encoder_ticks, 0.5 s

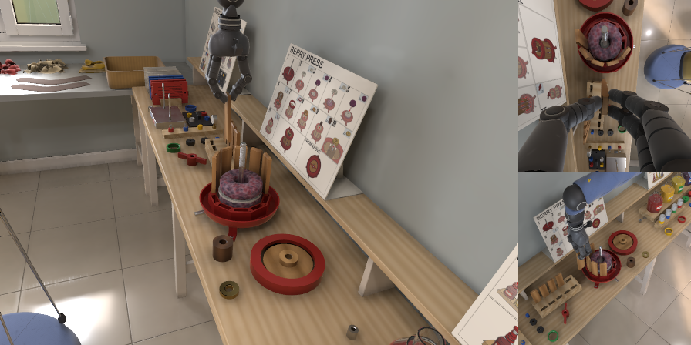R joints 110 27 -116 100 -71 13 -6, 789 -118 1108, 1 0 -100, -98 22 -1, 7, tips 0 -15 176, 15 15 178, -15 14 178. Torso joints 828. Base. Camera 306 -1027 1452, 48 72 -50, 85 -52 8
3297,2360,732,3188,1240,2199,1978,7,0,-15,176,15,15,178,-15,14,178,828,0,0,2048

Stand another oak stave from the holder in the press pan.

3363,2470,715,3372,1235,2191,2028,0,0,-2,170,15,5,174,-15,3,174,829,0,0,2048
